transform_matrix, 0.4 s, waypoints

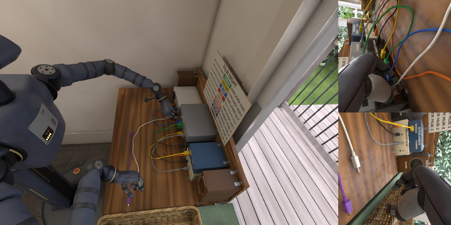R 455 -206 97, 31 -55 -77, 89 46 3, 16, tips 15 25 124, 15 69 125, 6 44 74, -10 40 66, -21 39 59. L 682 263 39, 63 -1 -77, 2 100 0, 0, tips 17 -39 123, 17 -54 124, 6 -44 68, -10 -40 60, -21 -40 54. Base. Camera 501 -439 870, 14 66 -74, 99 -12 9
right matrix: -0.342 0.887 0.311 0.455 0.695 0.462 -0.551 -0.206 -0.632 0.028 -0.774 0.097; gripper: 0.016; thumb: 0.015 0.025 0.124; index: 0.015 0.069 0.125; middle: 0.006 0.044 0.074; ring: -0.010 0.040 0.066; little: -0.021 0.039 0.059
left matrix: -0.773 0.021 0.634 0.682 0.016 1.000 -0.013 0.263 -0.634 0.000 -0.773 0.039; gripper: 0.000; thumb: 0.017 -0.039 0.123; index: 0.017 -0.054 0.124; middle: 0.006 -0.044 0.068; ring: -0.010 -0.040 0.060; little: -0.021 -0.040 0.054
base: 0.000 0.000 0.000

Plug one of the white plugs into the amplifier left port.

right matrix: -0.343 0.887 0.310 0.457 0.695 0.462 -0.551 -0.206 -0.631 0.026 -0.775 0.096; thumb: 0.015 0.025 0.125; index: 0.015 0.068 0.125
left matrix: -0.769 0.016 0.639 0.690 0.013 1.000 -0.010 0.264 -0.639 0.000 -0.769 0.040; thumb: 0.016 -0.049 0.120; index: 0.018 -0.045 0.121; middle: 0.006 -0.044 0.063; ring: -0.010 -0.042 0.056; little: -0.021 -0.041 0.051
base: 0.000 0.000 -0.001
